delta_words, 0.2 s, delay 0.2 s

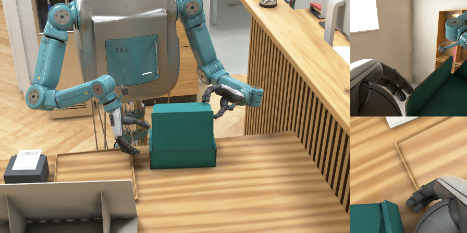R -132 1015 1527, 80 59 11, -38 64 -67, 80, tips 15 -1 125, 21 94 126, 4 95 126. L 112 923 1574, -51 23 -83, 51 86 -8, 57, tips 15 -12 124, 21 -84 125, 4 -83 125. Base. Camera 1913, -1 52 85, 100 1 0

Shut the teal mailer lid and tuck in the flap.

R left 6 up 10 near 7 tipaway 0 close 1t500500500i500500500m500500500 L right 10 up 26 near 12 tipaway 9 cw 5 tipleft 2 open 5t500504500i500499500m500497500
